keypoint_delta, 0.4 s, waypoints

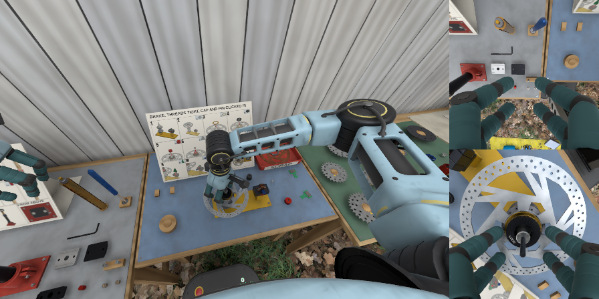R -12 510 256, 0 100 0, -50 0 -87, 49, tips 19 -32 131, 19 33 131, -19 32 131, -19 -32 131. L -409 295 157, 0 100 0, 98 0 21, 24, tips 19 20 131, 19 -20 131, -19 -20 131, -19 20 131. Base. Camera 1393, 0 76 66, 100 0 0

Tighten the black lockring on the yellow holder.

R501499481430501493568501505t500500500i500500500m500500500r500500500 L500500500504500501496500499t500500500i500500500m500500500r500500500 B500500500
